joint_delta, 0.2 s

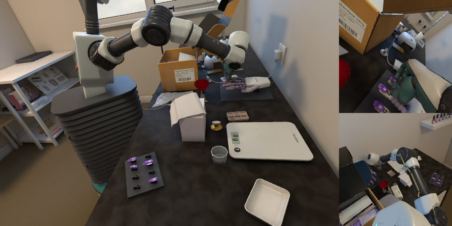R joints -33 127 68 7 58 72, 576 -432 806, 3 1 -100, 49 87 3, 1, tips 18 34 107, 19 57 108, 7 44 65, -10 43 58, -22 42 52. Torso joints 137. Base. Camera -5 -1057 1195, 31 78 -55, 87 -46 -16

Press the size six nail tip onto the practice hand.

R496507498490499499499t500504498i501495497m500500500r500500500l500500500 B500500500
